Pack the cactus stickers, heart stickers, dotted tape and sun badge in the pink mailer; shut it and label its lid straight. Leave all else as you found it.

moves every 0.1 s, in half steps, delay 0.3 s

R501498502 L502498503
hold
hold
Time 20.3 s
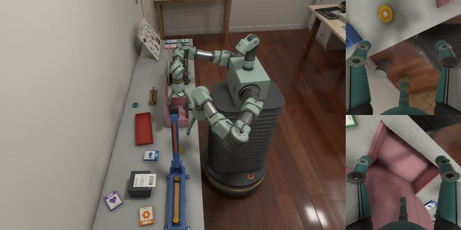C544 R489758549500600500505500400142t500418647i571541647m429541647e501706618 L518746473500600500495500600142t500582647i571459647m429459647e553704414

L503496501
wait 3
R504498502
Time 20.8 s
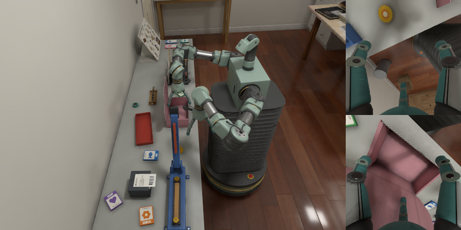C544 R489758549500600500505500400142t500418647i571541647m429541647e501706618 L518746473500600500495500600142t500582647i571459647m429459647e553704414

hold
Rt500501500i499500500m501500500 Lt500499500i499501500m501501500
R507494519500496500500t500502501i497498501m503498501 L502498503500486500500t500498501i497502501m503502501
R514492545500488500500t500506502i492495503m508495503 L502498503500464500500t500494502i492505503m508505503
R521490569500480500500t500503500i499499500m501499500 L502498503500436500500t500497500i499500500m501500500
R523490579498478501500t500503500i497498501m503498501 L502496503498414501500t500497500i496502501m504502501
R523492579500478500500t500500498i501500498m499500498 L502496503498398501500t500500498i500500498m500500498
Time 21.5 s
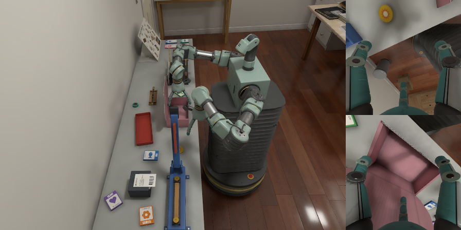C544 R490758549500600500505500400142t500419647i570541647m430541647e501706619 L518746472500600500495500600142t500581647i570460647m430460647e553704414

R521498576500478500500t500503499i499500498m501500498 L503496501500388500500t500497499i499501499m501501499
R519504572502478499500t500503499i499500498m501500498 L503498501500384500500t500497500i499501499m501501499
R516510572500478500500t500504500i497499499m503499499 L503498501500382500500t500495500i497502499m503502499
R512516572500478500500t500504500i496497500m504497500 L502498503500382500500
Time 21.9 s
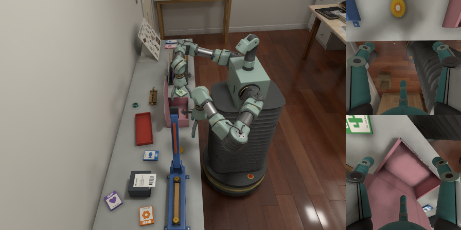C544 R493757563500600499518500402135t500423647i566538648m434538648e505705632 L518746473500600500447500585135t500577647i565462648m435462648e552706414

R509524571500478500500i495497500m505497500 L502498503500382500500t500496500i496502500m504502500
R506532570500478500500t500503500i495497500m505497500 L502498503500382500500i496502500m504502500
R504536571500478500500t500503500i495497500m505497500 L501498502500382500500t500497500i495502500m505502500
R498544573500478500500t500507500i495497500m505497500 L503498501499382498500t500493500i496502500m504502500
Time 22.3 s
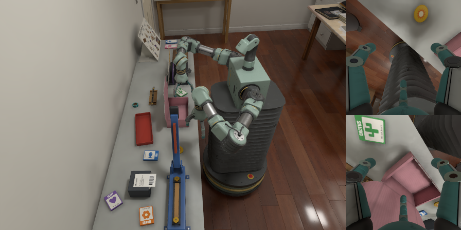C544 R496759575500600500532500405128t500428647i562536646m438536646e511706644 L518746472500600500404500527127t500572647i562464647m438464647e551709414

R495548575502478499500t500503500i495497500m505497500 L503498501499382498500t500497500i496503500m504503500
R489556578500478500500t500506500i499499500m501499500 L501496502500384500500t500493500i496503500m504503500
R487560581500478500500t500501501i494497501m506497501 L501498502500388500500t500498500i496503500m504503500
R485564582500478500500t500501500i496498500m504498500 L501498502500400500500t500493500i495502500m505502500e493508504
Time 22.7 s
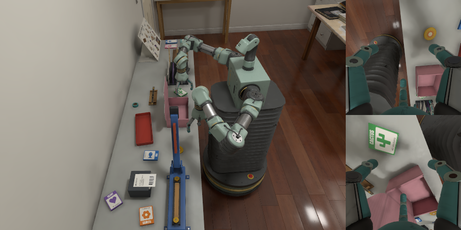C544 R496764587500600499543500410117t500432647i557533646m443533646e517710656 L518746473500600500407500463119t500568647i558466647m442466647e549712415

R484564583500478500500t500502500i495498500m504498500 L503498501500416500500t500499500i495502500m505502500
R487550565501482502500t500504500i498499500m502499500 L503496501500442500500t500498500
R493528536t500504500 Lt500499500
Rt500504500 Lt500497500
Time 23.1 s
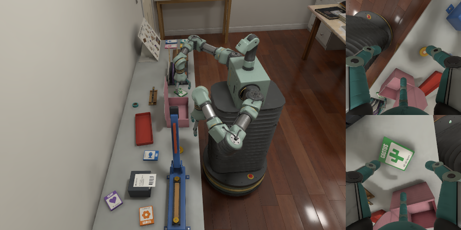C544 R494777603500600499557499418105t500437647i551530647m449530647e525715666 L518746473500600500461501408106t500561647i553470646m447470647e547715415

Rt500501500i496498500m504498500 Lt500498500i496503500m505503500
Rt500505500i491495500m509495500 L502500499500500500500t500494500i491506500m509506500
Rt500501500i498498500m502499500 Lt500499500i501500500m499500500
Ri503502500m497502500
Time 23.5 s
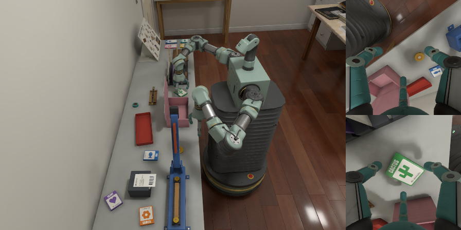C544 R492784611500600500564500423099t500441647i550529647m450529647e530719670 L518746473500600500486500401099t500559647i549471646m451471646e547715416

Rm495503500
R503496501
R504494500 L504496500
Ri501500500
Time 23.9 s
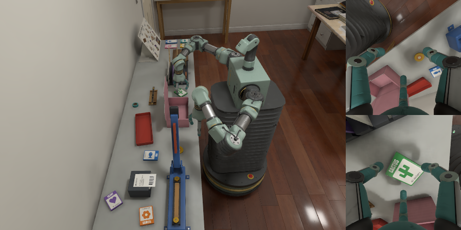C544 R492784611500600500563500423092t500443647i546526647m454527647e530719670 L518746473500600500486501401094t500556647i547473647m453473647e547715416

hold
L503496501
hold
hold
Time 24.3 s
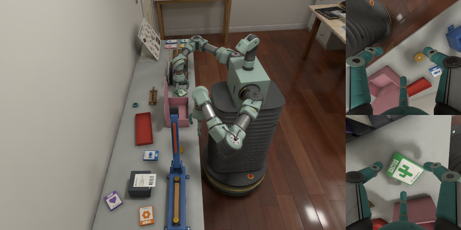C544 R492783611500600500563500423097t500443647i549529647m451528647e530718670 L518746473500600500486501401097t500557647i549472647m451472647e547715415

R500512500
R500524500500498500500
R502534499
R503532501
R503526501
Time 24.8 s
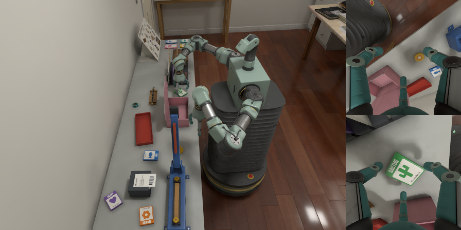C544 R492784611500600500563500423097t500443647i549528647m451528647e530719670 L518746473500600500486501401097t500557647i549472646m451472647e547715415

R503520501
hold
hold
hold
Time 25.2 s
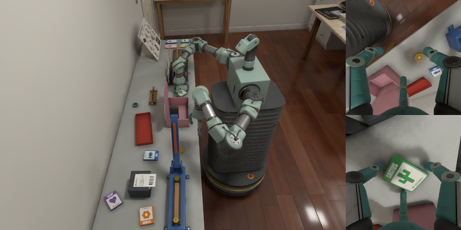C544 R492790611500600500564500423097t500443647i549528647m451528647e529722670 L518746473500600500486501401097t500557647i549472646m451472647e547715415

Rt500508500i493496500m507496500
Rt500502500i497499500m503498500
Rt500505500i492496500m508495500
Rt500508499i488493499m512493499
Rt500510499i486492499m514492499
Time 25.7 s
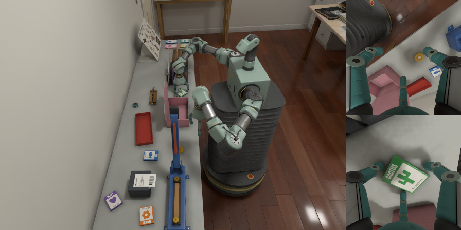C544 R492791611500600500564500423097t500443647i549528647m451528647e529723670 L518746473500600501486501401097t500557647i549472646m451472647e547715415

Rt500511498i485492498m514492498
Rt500511499i485492498m514492498
Rm514492498
Rt500508499i487493498m512494498
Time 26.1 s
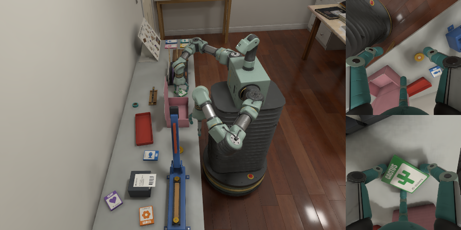C544 R492791611500600500564500423079t500452646i542524646m459524646e529723670 L518746473500600501486501401097t500557647i549472646m451472647e547715415

Rt500504499i490495499m510496499
R501490502t500507499i487493498m513494498 L505500488500492500500
R503472501t500508499i485493498m515493498 L507504464503478501500
R503452498500496500500 L510506441506464499500
R508438491500486500500 L512508428506458499500
R513436486500476500500 L512508424506456499500
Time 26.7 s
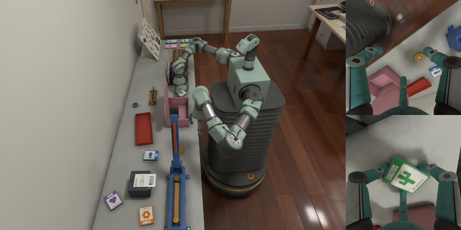C544 R492791611500600500564500423076t500455646i541523646m460523646e529723670 L518746472500600500487501401097t500557647i549472646m451472647e548715415

R515440482500466500500m515494498 L509510423506456499500
R515446482498462501500 L504508424506456499500
R514448480497460499500 L503508422506456499500
R515448482497460499500 L501508418506456499500
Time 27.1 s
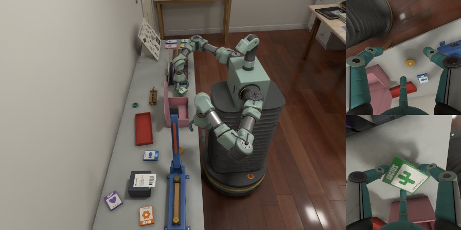C544 R493782610500600500569500428075t500455646i541523646m460522646e530718670 L520748461501600504511504401097t500557647i549472646m451472647e560718409

R517446481497460499500e496460489 L499508415506456499500
R517446481498460501500i484494498e496460489 L498508413504458500500
R517446481500460500500 L496508412504458500500
R517448481500460500500 L495508411504458500500
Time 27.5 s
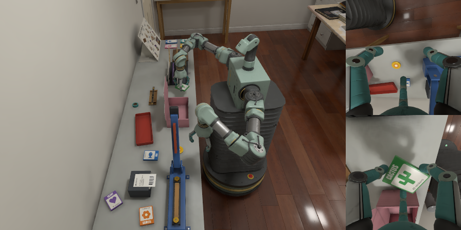C544 R495772606500600499585499447075t500455646i541523646m460523646e529712669 L520749446500600509538508408097t500557647i549472646m451472647e573720404

R517448481497462499500m516495497 L494510409506456499500
R515448482497462499500 L495506427503464498500
R515446482497460499500 L498502457502480499500
R513456486500468500500
